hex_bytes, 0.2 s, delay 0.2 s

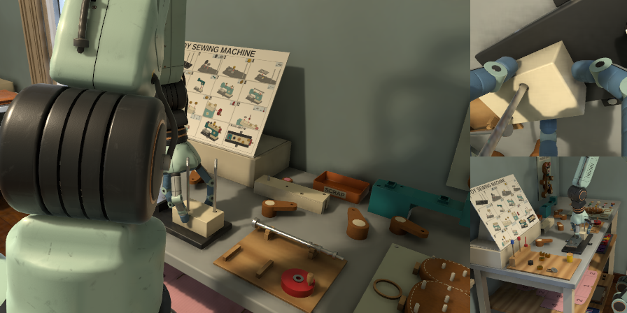R -82 402 692, 22 96 -18, 11 16 98, 58, tips 0 -39 147, 28 15 146, -35 20 147. Base. Camera 435, 2 37 93, 100 -5 0

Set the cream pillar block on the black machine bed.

80080080080080080093B80074A82684E82380D74A896834800800800
